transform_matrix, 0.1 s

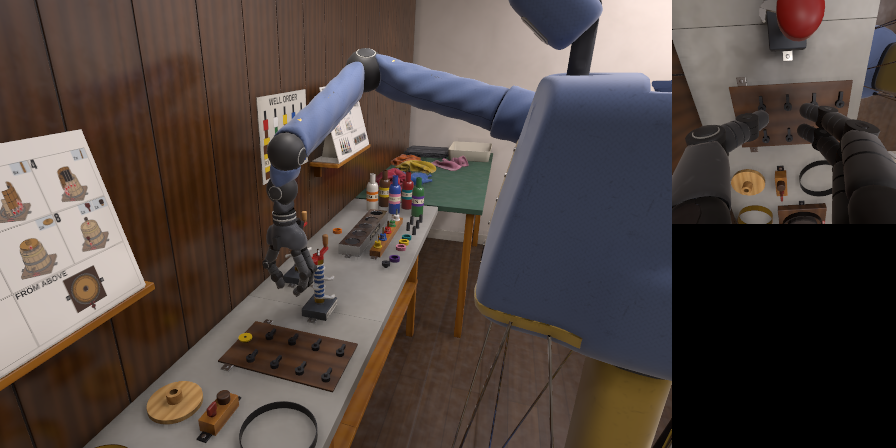R 639 165 172, -2 -1 -100, -100 -6 2, 39, tips 0 -31 177, 15 30 178, -15 30 178. Base. Camera 10 971 736, 48 -80 -36, -86 -51 -1
matrix: 0.058 -0.998 -0.018 0.639 -0.998 -0.057 -0.014 0.165 0.013 0.019 -1.000 0.172; gripper: 0.039; thumb: 0.000 -0.031 0.177; index: 0.015 0.030 0.178; middle: -0.015 0.030 0.178
base: 0.000 0.000 0.000

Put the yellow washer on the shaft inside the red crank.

matrix: 0.031 -0.999 -0.011 0.683 -1.000 -0.031 -0.003 0.203 0.003 0.012 -1.000 0.139; thumb: 0.000 -0.032 0.177
